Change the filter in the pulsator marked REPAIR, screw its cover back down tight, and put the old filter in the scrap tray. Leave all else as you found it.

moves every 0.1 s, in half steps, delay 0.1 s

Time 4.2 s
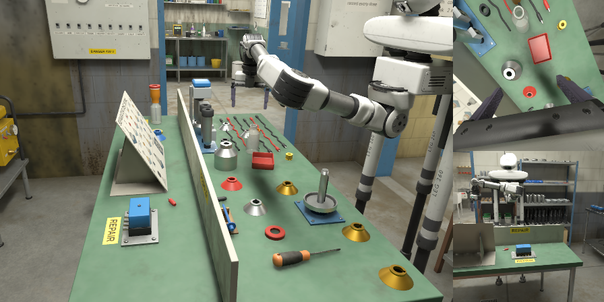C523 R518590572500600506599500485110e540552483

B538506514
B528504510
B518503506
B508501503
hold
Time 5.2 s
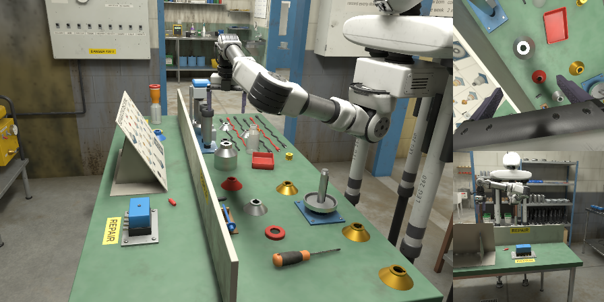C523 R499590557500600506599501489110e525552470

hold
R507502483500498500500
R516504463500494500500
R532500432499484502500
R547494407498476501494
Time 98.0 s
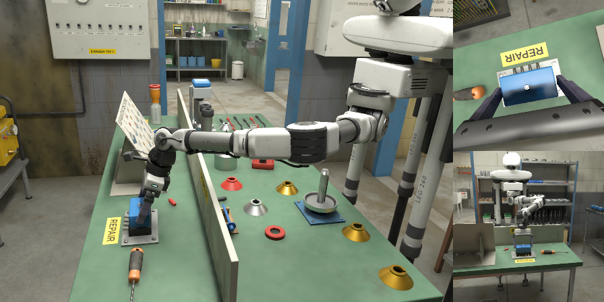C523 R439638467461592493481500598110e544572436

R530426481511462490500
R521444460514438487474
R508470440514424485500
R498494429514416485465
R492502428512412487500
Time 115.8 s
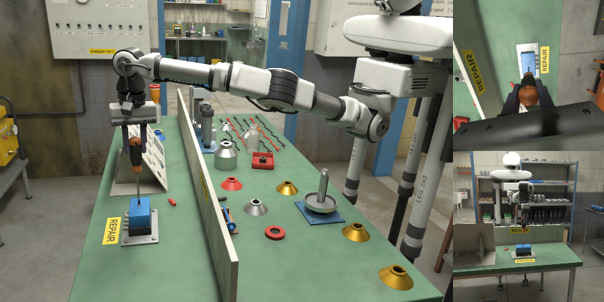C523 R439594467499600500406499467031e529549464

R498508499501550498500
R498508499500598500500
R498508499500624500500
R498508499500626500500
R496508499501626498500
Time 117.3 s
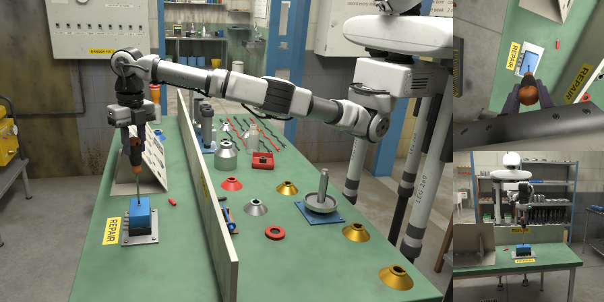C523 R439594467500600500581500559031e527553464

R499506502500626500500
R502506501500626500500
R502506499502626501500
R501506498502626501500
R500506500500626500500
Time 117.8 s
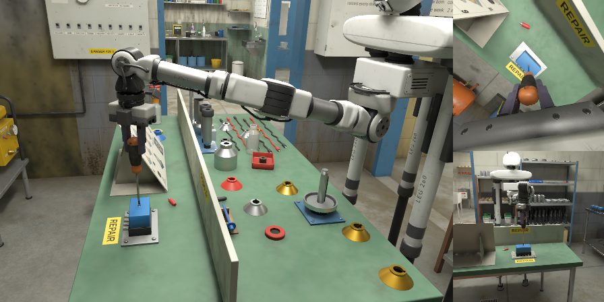C523 R439594467500600500589500455031e527554463

R500506500500626500500
R500506500500618500500
R501498498500578500500
R500490500500524500500
R498488499500458500500
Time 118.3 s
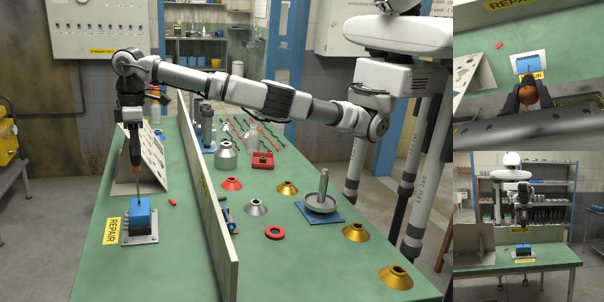C523 R439594467500600500522500403031e527555463

R500492500500408500500
R499500502500384500500e498490506
R498500501500378500500
R498498499498376499500
R498498499500376500500
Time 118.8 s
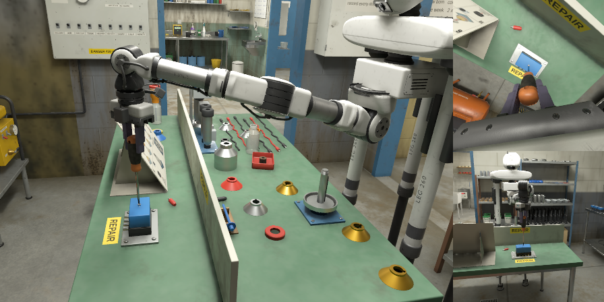C523 R439593467500600500588500453031e527553464

R498500499500376500500
R499500498500378500500
R501500498500378500500
R501500498500376500500
R501500498501376498500
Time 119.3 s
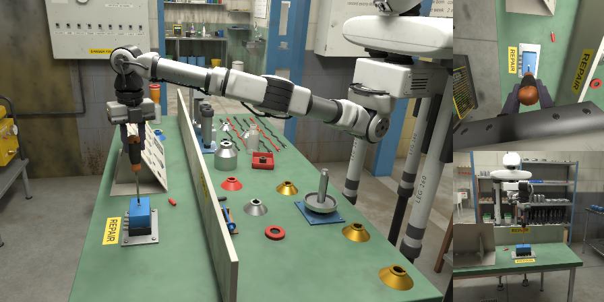C523 R438593467500600500588500548031e527553465

R499500498501376498500
R500500500498376499500
R500498500498378499500
R502498499498378499500
R501500498500376500500
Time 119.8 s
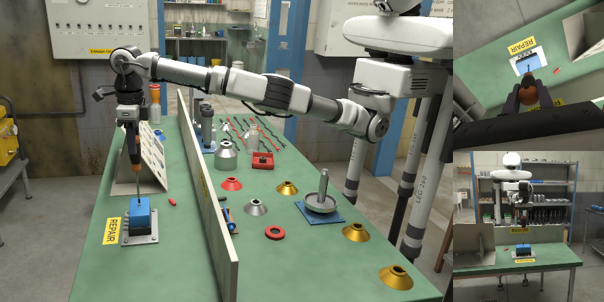C523 R438593467500600501486499599031e527552466

R502500499500376500500
R502500499498376499500
R502500499498376499500
R501500502500376500500
R502500501500376500500
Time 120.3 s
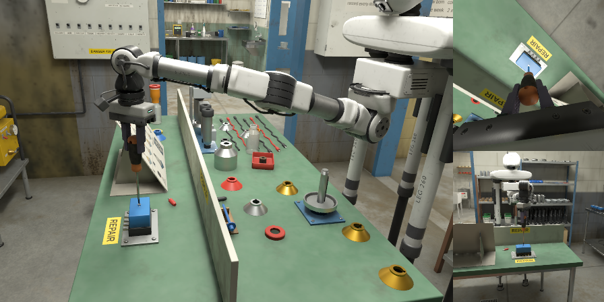C523 R439593467500600500405500532031e528550465

R502500501501386498500
R501508502501426498500
R499514502
R500512500500494500500
R500508500500500500500
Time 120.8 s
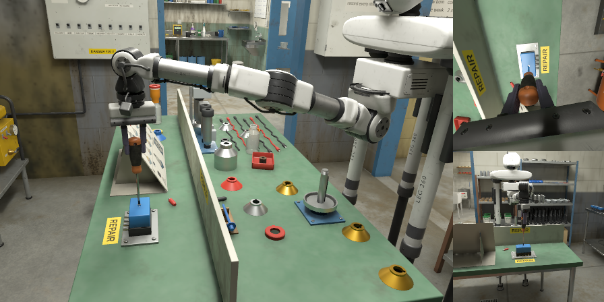C523 R439594467500600500406500467031e528550464

hold
hold
R498508499500550500500
R498508499500598500500
R497508497500622500500
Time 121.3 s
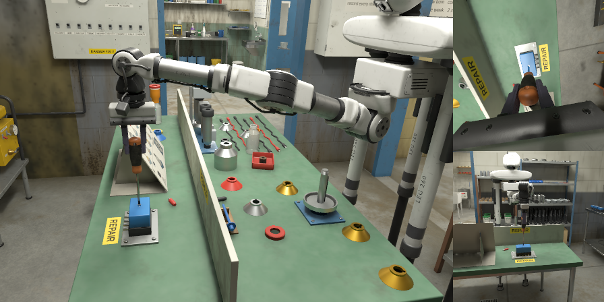C523 R439594467500600500401500488031e529550464

R497508497502626501500
R496508499502626501500
R498508501500626500500
R498508501500626500500
R498508499502626501500
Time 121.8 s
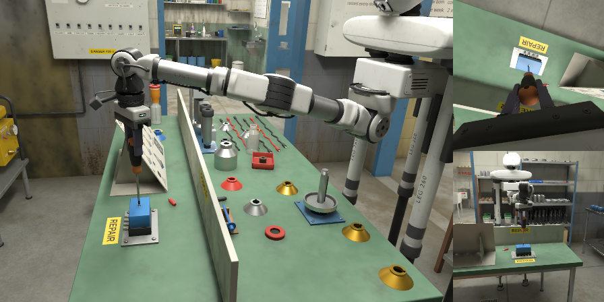C523 R439594467500600500444500583031e528552464

R498508499502626501500e496502499
R498508501502626501500
R498508501500626500500
R498508501500626500500
R499508502502626501500
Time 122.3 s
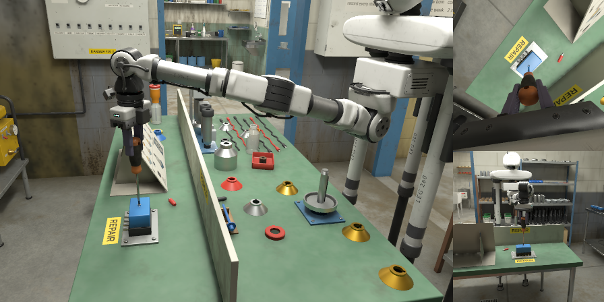C523 R438594467500600500538500592031e527553465

R500508500502626501500
R500508500502626501500
R500508500501626498500
R499508502500626500500
R500508500500626500500
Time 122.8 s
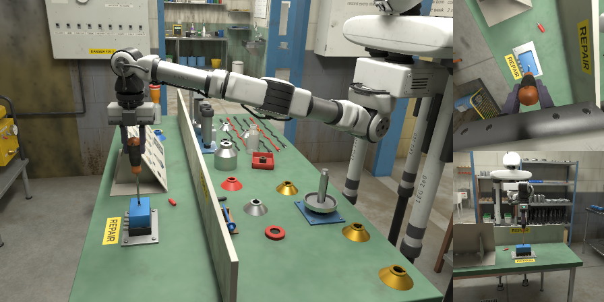C523 R439594467500600500600500497031e527554464

R501508498502626501500
R501508498500624500500
R500508500500624500500
R500506500500618500500
R501498498500578500500
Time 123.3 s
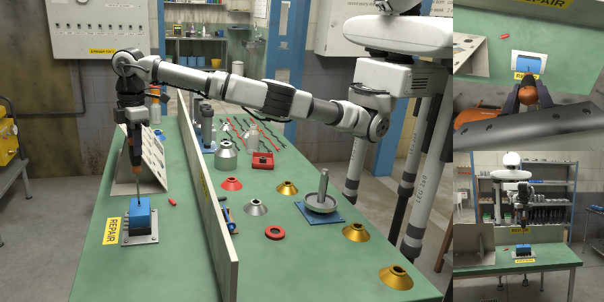C523 R439594467500600500544500410031e527555463

R501490498500524500500
R498490499500458500500
R498494501500408500500
R498498501500384500500
R498500499500378500500
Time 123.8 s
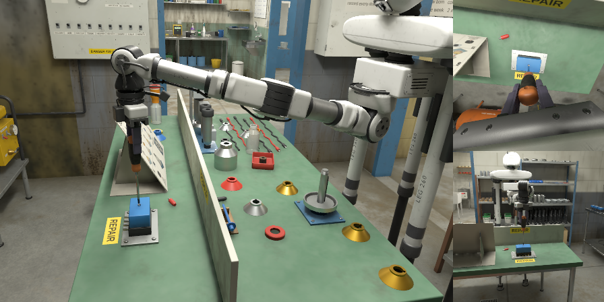C523 R439593467500600500561500420031e527554464

R500500500500376500500
R500500500501376498500
R498498499501378498500
R498498499498378499500
R499500498498376499500
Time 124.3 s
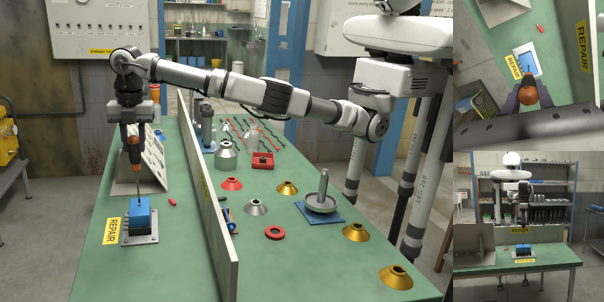C523 R438593467501600501599499517031e526554465

R501500498500376500500
R501500498500376500500
R501498498498376499500
R501500498498376499500
R501500498500378500500e504488499
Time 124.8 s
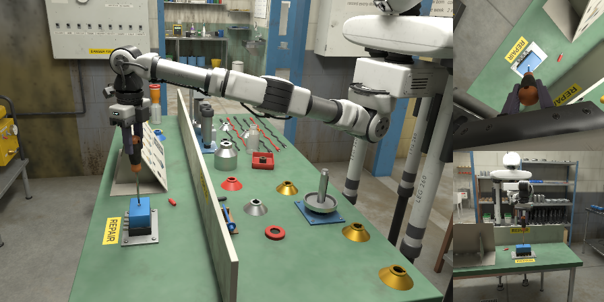C523 R438593467500600500529500596031e527553465

R501500498500378500500
R501498498500376500500
R502500501500376500500
R502500499499376498500
R502500501499378498500
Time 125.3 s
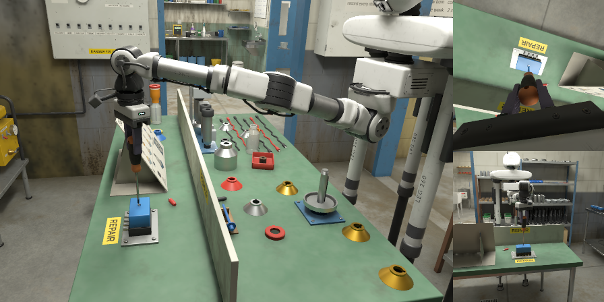C523 R439593466500600500428499569031e528551465

R501500502498378499500
R502500501498376499500
R502500499500384500500
R502508501500426500500
R500514500500470500500
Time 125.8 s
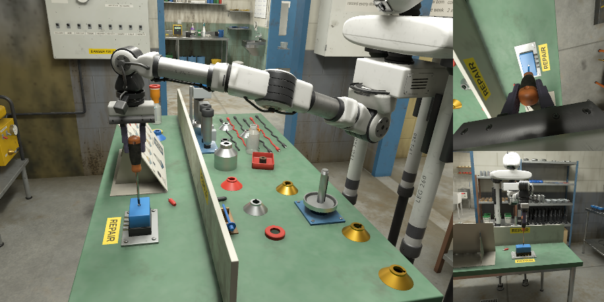C523 R439593467500600500402500480031e528549465

R499512502
hold
hold
hold
R498508499500550500500
R498506499500598500500
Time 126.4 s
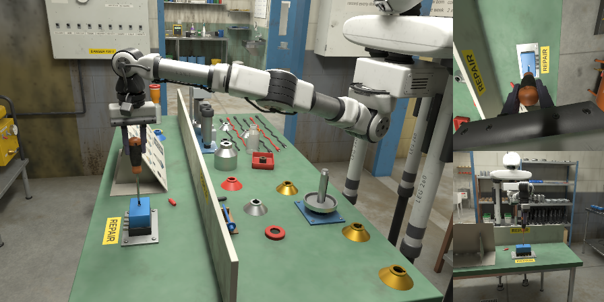C523 R439594467500600500406500467031e529549464

R496506499500622500500
R496506499500624500500
R498506499502626501500
R498506499502626501500
R498506499502626501500
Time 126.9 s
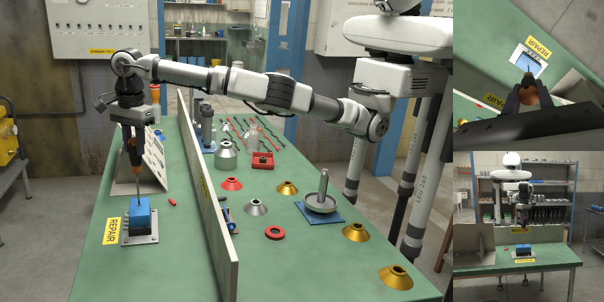C523 R439594467500600500420500560031e528551464

R498506501500626500500
R498506501500626500500
R498506501502626501500
R498506499502626501500
R499506502502626501500
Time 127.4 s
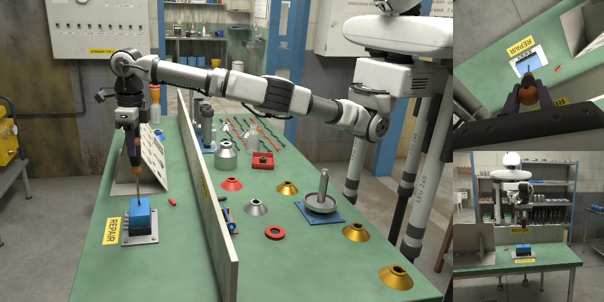C523 R438594467500600500517500599031e527553465

R499506502500626500500
R499506502500626500500
R500506500502626501500
R500506500502624501500
R500506500500624500500
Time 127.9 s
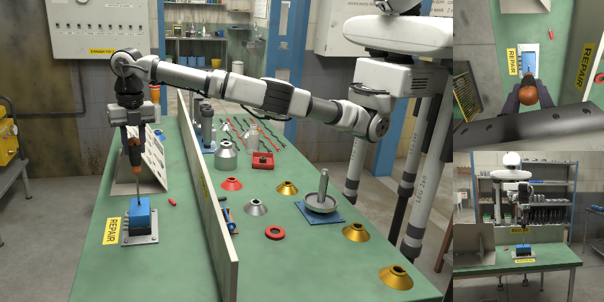C523 R438594467500600500595500530031e527554464

R500506500500626500500
R502506501500626500500
R502506499500626500500
R501506498500626500500
R501504498500618500500
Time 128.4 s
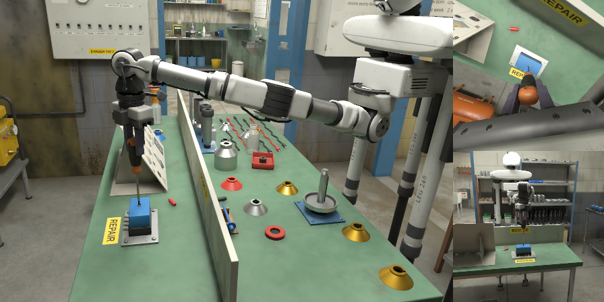C523 R439595467500600500570500429031e527555463

R501498498500576500500
R498490499500524500500
R498488499500458500500
R499492502498408499500
R499498502498382499500
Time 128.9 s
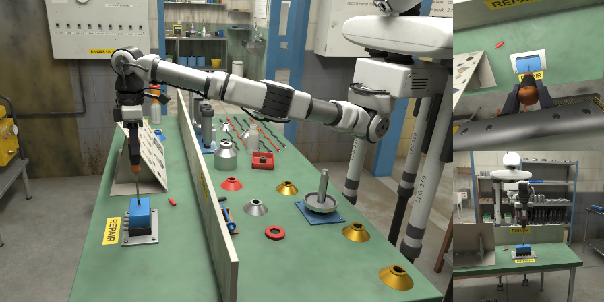C523 R439593467500600500534500406031e527555464

R498500501500378500500
R498500499500378500500
R499500498500378500500
R498500499500376500500
R498500499500376500500e501490504
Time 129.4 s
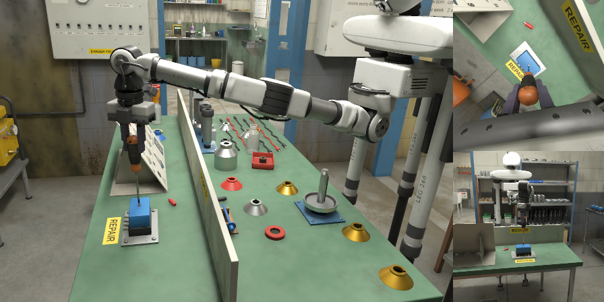C523 R438593467501600500599499485031e527554465

R500500500500376500500
R501498498498376499500
R501500498500378500500
R501500498500378500500
R501500496500376500500
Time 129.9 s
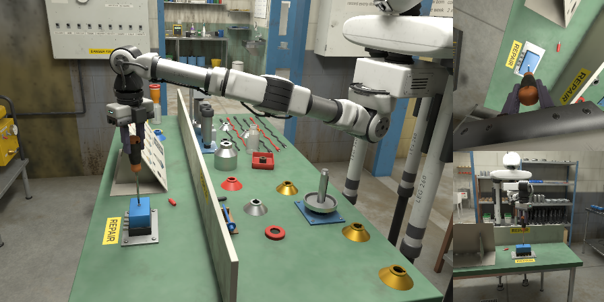C523 R438593467500600500558500581031e527553465

R501498498500376500500
R500498500500376500500
R500500500499378498500
R502500499499378498500
R502500501500376500500
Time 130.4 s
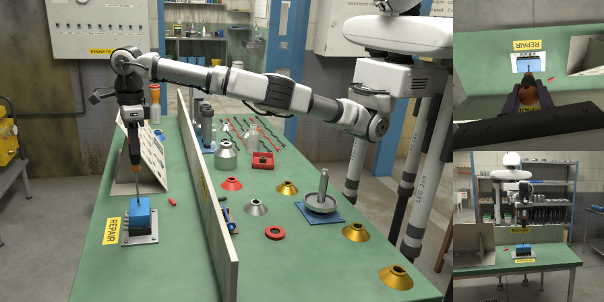C523 R438593467500600500454500589031e527552465

R502498499500376500500
R502500499500376500500
R502500501498376499500
R502502501499384498500
R501508502501426498500
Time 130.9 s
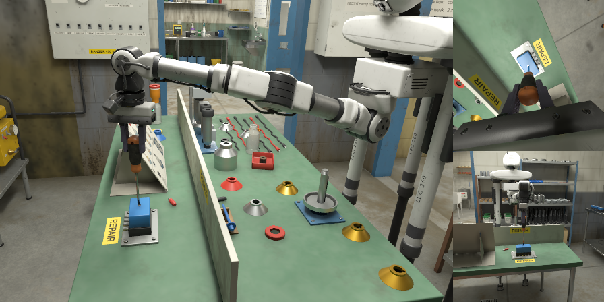C523 R439593466500600500400500499031e528550464

R499514502500470500500
R500512500
hold
hold
hold
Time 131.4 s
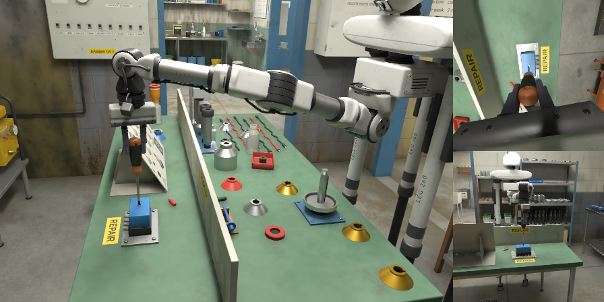C523 R439594467500600500406500466031e529550464

R499506498500550500500
R497508497500600500500
R497508497500624500500
R496508499500624500500
R496508499502624501500
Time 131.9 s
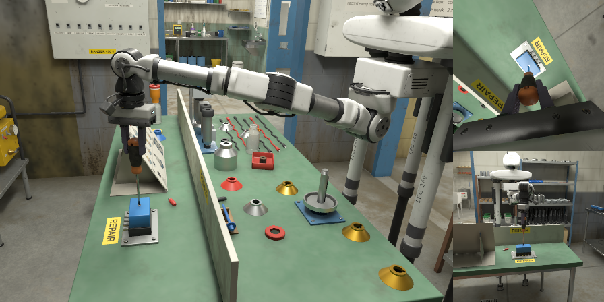C523 R439595467500600500405500531031e528551464

R496508499502626501500
R498506499501626502500
R498506501499626502500
R498506501502626501500
R498506501502626501500
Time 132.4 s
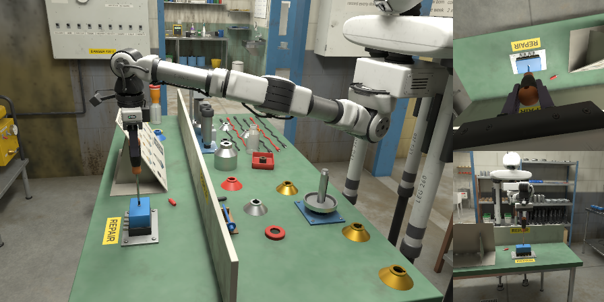C523 R438595467500600500484500599031e527553464

R498506501502626501500
R499506502502626501500
R499506502502626501500
R500506500502626501500
R500506500502626501500
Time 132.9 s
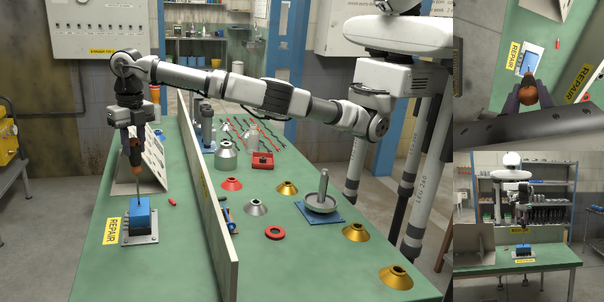C523 R438595467501600500581499559031e527554465

R500506500502626501500
R500506500500626500500
R500506500500626500500
R500506500500626500500
R501506498502626501500
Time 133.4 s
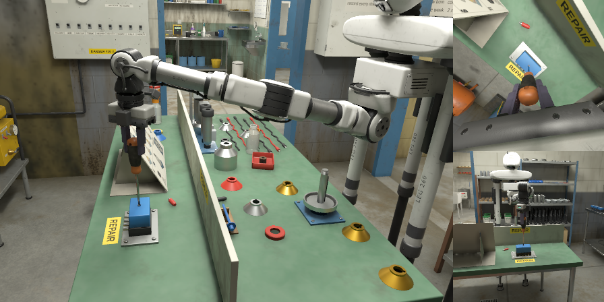C523 R439595467501600500589499455031e527555464

R501506498502626501500
R501506498500618500500
R500498500500578500500
R500490500500524500500
R500488500500458500500
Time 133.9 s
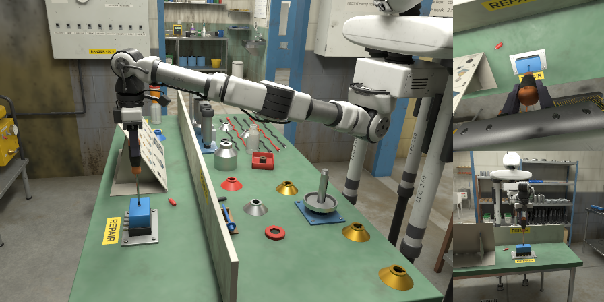C523 R439595467501600500522500402031e527556463

R500492500498408499500
R498500499498382499500
R498502501500378500500
R498500499500378500500
R500498500500376500500
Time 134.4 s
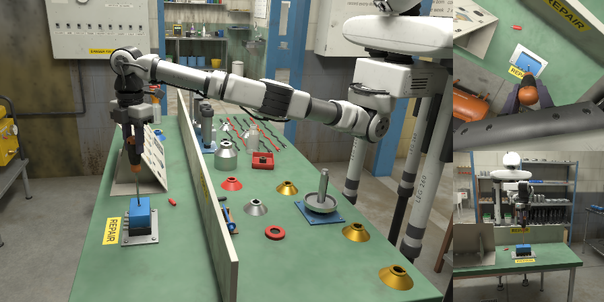C523 R438594467501600500588500453031e527555465

R498498499498376499500
R499500498498376499500e501490504
R498500499500378500500
R501498498500378500500
R501500498500376500500
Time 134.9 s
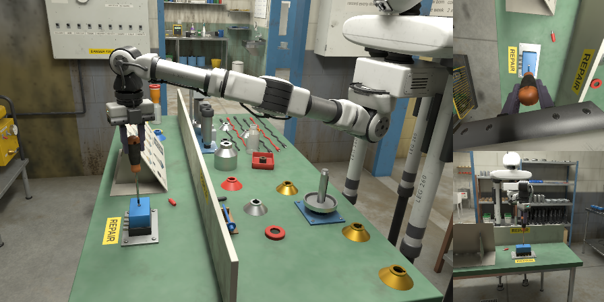C523 R438593467501600500582499557031e526553466

R501500498500376500500
R501500498500376500500
R501498498498376499500
R501500498498376499500
R500500500500378500500
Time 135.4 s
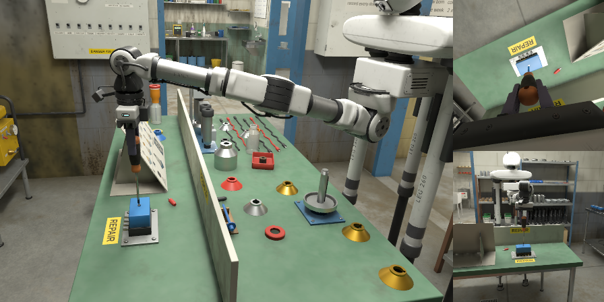C523 R438593467500600500486500599031e527552465

R502500499500378500500
R502498499501376498500
R502498501499376498500
R501500502498376499500
R502500501498378499500
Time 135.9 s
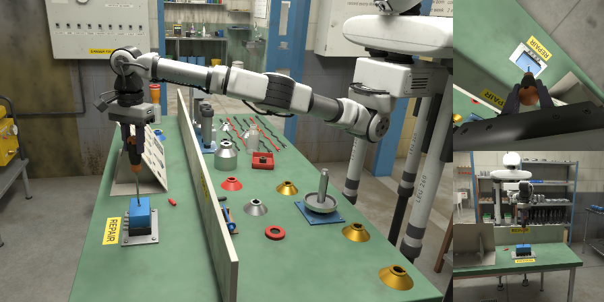C523 R438593467500600500405500532031e527551465

R502502499500384500500
R501508502500426500500
R499516502500470500500
R500512500
hold
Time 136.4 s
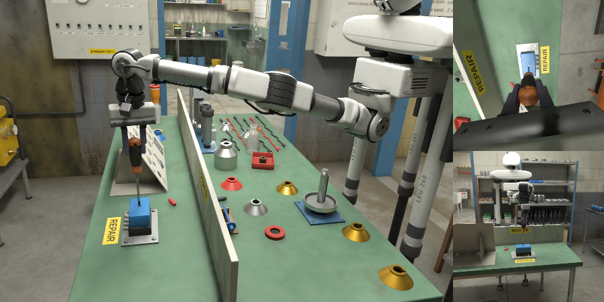C523 R439595467500600500406500467031e528550464

hold
hold
R498508499500550500500
R496508499500598500500
R496508499500622500500
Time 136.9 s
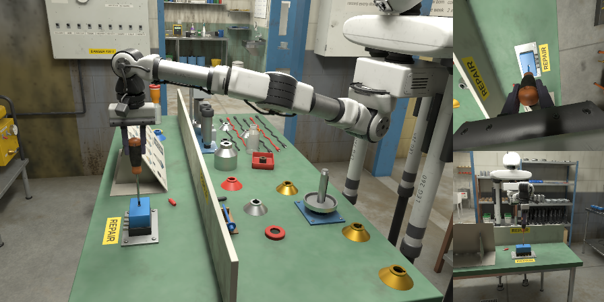C523 R439595467500600500401500488031e528551464

R496508499500624500500
R496508499501626502500
R498508499502626501500
R498506499502626501500
R498506501500626500500
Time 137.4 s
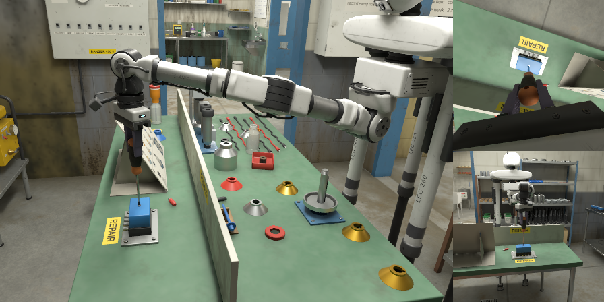C523 R439595467500600501444500583031e527553464

R498506501502626501500
R498506501502626501500
R498506499502626501500
R498506501502626501500
R499506502502626501500
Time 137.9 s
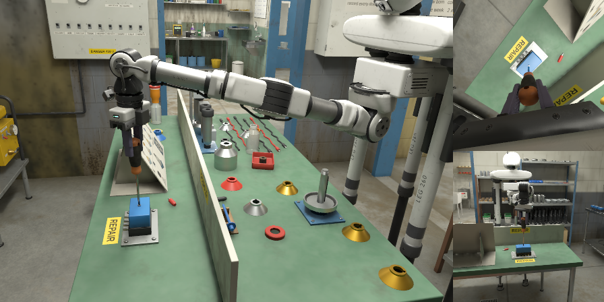C523 R438595467501600501548499588031e527554465

R499506502502626501500
R500506500502626501500
R500506500502626501500
R500506500502626501500
R500506500502624501500
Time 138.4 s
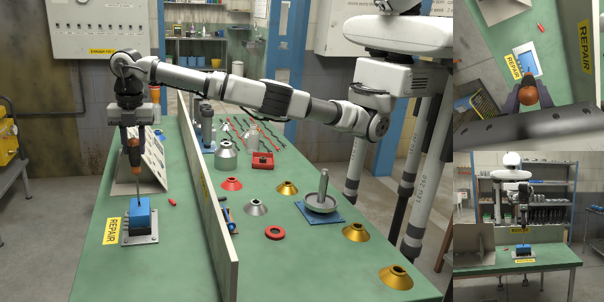C523 R438595467501600500600499497031e526555465

R500506500500624500500
R502506501499626502500
R501506498502626501500
R501506496502618501500
R501498498500578500500
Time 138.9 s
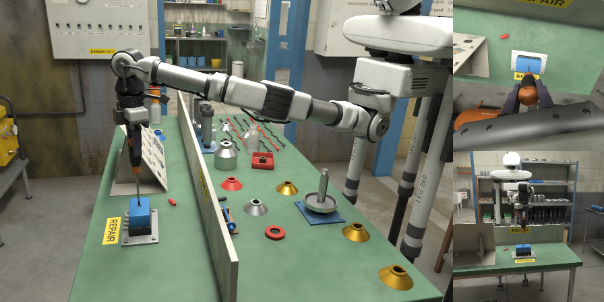C523 R439595467501600500543500410031e527556463

R500490500500524500500
R498488499498458499500
R498492501498408499500
R498498501498384499500
R498500499500378500500
